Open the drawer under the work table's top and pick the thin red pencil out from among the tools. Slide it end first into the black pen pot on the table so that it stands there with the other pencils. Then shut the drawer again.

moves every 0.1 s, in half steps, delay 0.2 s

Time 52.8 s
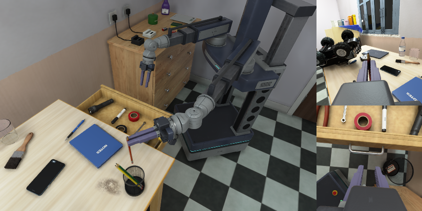C544 R483689491485595472413500549026e513629522 L482633342409505458458500591005e552629388

hold
hold
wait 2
L501498502
R501506502e500508500 L501506502e500508500
R501520502e500522500 L501518502e500522500
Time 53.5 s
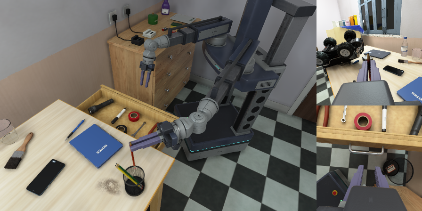C544 R483689491485595473413500549026e513629522 L483633339409505458458500591005e553629386

R501536502e499536498 L501534502e500536500
R500548500e499544496 L501546502e500544500
R500556500e496544493 L501556502e500544500
R499554503e496544495 L501552502e500544500
R499552503e499544498 L499548503e498544501
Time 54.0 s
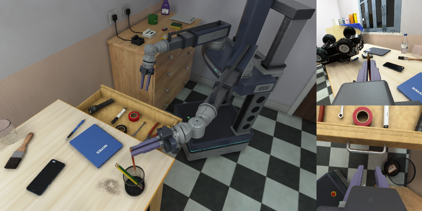C544 R483699491486595473413500549026e513639522 L483643339409506459458500591005e553639386

R501552502e500544500 L499546503e498544501
R501552502e500544500 L501546502e500544500
R501550502e500544500 L501544502e500544500
R501544502e503544503 L501536502e500544500
R500532500e504536505 L501524502e500536500
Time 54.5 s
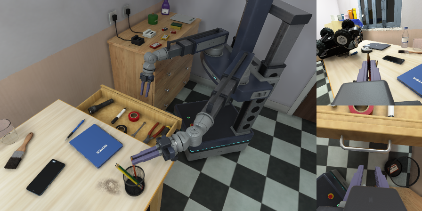C544 R483711491486595474413500549026e513651522 L483656339409507459458500591005e553651386

hold
L500502500
hold
hold
L500502500499500498521
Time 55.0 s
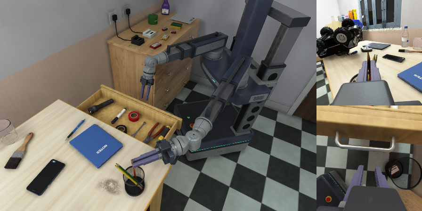C544 R483715491485595472413500549026e513656522 L483659339409504459458500591005e553656386

hold
hold
hold
hold
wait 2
L508498506
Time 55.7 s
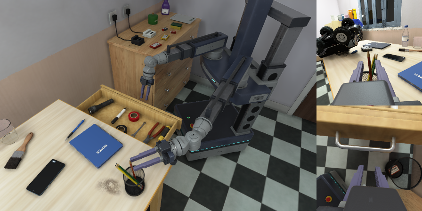C544 R483715491485595473413500549026e513656522 L483659339409505458458500591026e553656386

L521498512
L543496522
L567496533500500500540
L580496540500500500540
L584496541500500500540
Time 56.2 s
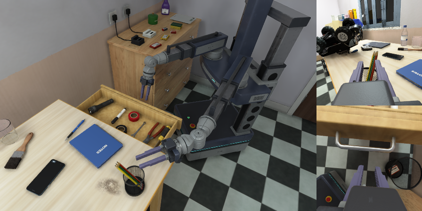C544 R483715491485595473413500549026e513656522 L492659343409505458458500591026e561656391

L569498533500500500540
L547498523500500500540
L525498513500500500540
L510496505500500500534
hold
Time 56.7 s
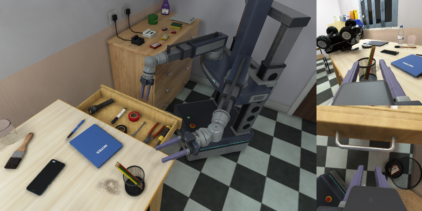C544 R483715491485595473413500549026e513656522 L508659351409505458458500591055e576656399

L498498501
hold
hold
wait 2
R496500495
R491500486502500499500
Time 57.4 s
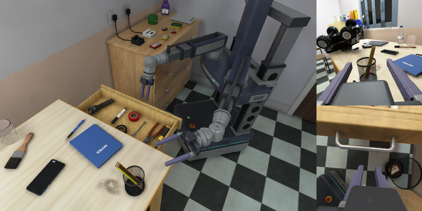C544 R483715491485595473413500549026e513656522 L508659351409505458458500591080e576656399

R483500474
R478500463502500499500
R473500454502500499500
R471500448
R466498437
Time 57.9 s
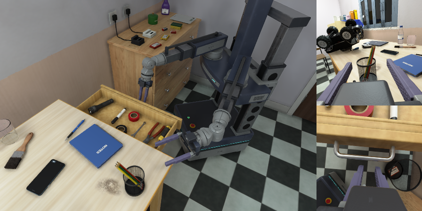C544 R479716484486596474413500549026e508656513 L508659351409505458458500591080e576656399

R458498427
R454498420
R454498420
R456498420
R456498421
